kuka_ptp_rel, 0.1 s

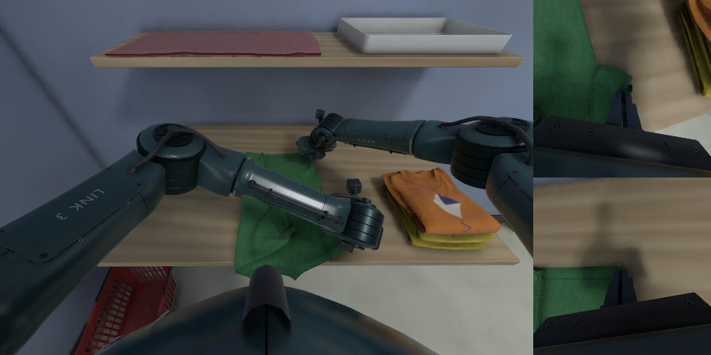R joints 85 21 -110 60 -105 41 -141, 690 -143 797, 54 12 -83, 21 -98 0, 3. L joints 84 -14 -108 89 51 -69 90, 382 -196 797, 45 -24 -86, -44 -90 3, 5. Torso joints 329. Base. Head 0 45. Camera 109 0 1259, 71 0 -71, 0 -100 0

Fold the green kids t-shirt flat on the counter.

R: GRIP(4.7)
L: GRIP(6.1)
